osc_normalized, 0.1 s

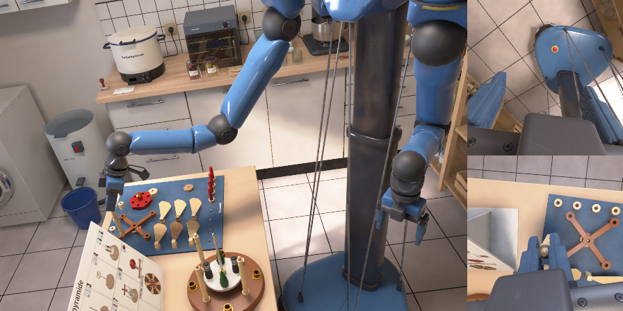R 646 -510 231, 36 -21 -91, -50 -86 0, 13. L 220 235 175, 0 0 -100, 0 -100 0, 94. Base. Camera 1005 470 1008, -56 -60 -57, -65 75 -14

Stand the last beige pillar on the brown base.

[-0.087, 0.117, -0.007, 0.003, 0.009, 0.036, 1.00, 0.000, 0.000, 0.000, 0.000, 0.000, 0.000, -1.00, 0.000, 0.000, 0.000]
